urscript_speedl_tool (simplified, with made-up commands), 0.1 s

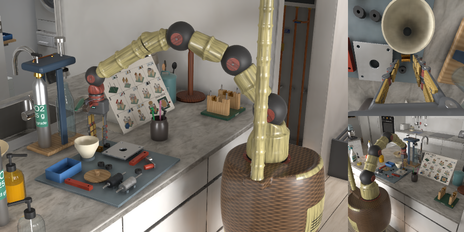R -321 922 2097, 0 100 0, -93 0 37, 41. Base. Camera 990, 0 36 93, 100 0 0

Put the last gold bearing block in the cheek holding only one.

speedl(in_tool([-0.005, -0.001, 0.034, 0.00, 0.00, 0.00]), a=5)
rq_move(175)
set_base([0.000, 0.000, 0.00])
